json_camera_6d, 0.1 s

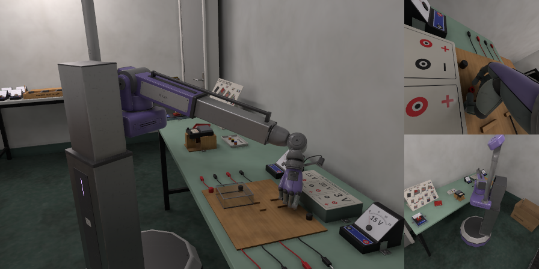R 321 257 1115, 4 95 31, -38 30 -88, 7, tips 17 29 104, 18 66 105, 6 36 87, -9 31 78, -18 33 70. Base. Camera 606, -4 -95 -31
{"arm": {"position": [0.321, 0.257, 1.115], "rotation": [0.925, 0.083, -0.370, -0.378, 0.300, -0.876], "gripper": 0.007, "thumb": [0.017, 0.029, 0.104], "index": [0.018, 0.066, 0.105], "middle": [0.006, 0.036, 0.087], "ring": [-0.009, 0.031, 0.078], "little": [-0.018, 0.033, 0.070]}, "base": [0.000, 0.000, 0.000]}

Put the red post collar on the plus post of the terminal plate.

{"arm": {"position": [0.321, 0.257, 1.115], "rotation": [0.925, 0.083, -0.371, -0.378, 0.300, -0.876], "gripper": 0.000, "thumb": [0.017, 0.034, 0.104], "index": [0.018, 0.061, 0.105], "middle": [0.006, 0.036, 0.087], "ring": [-0.009, 0.031, 0.078], "little": [-0.018, 0.033, 0.070]}, "base": [0.000, 0.000, 0.000]}
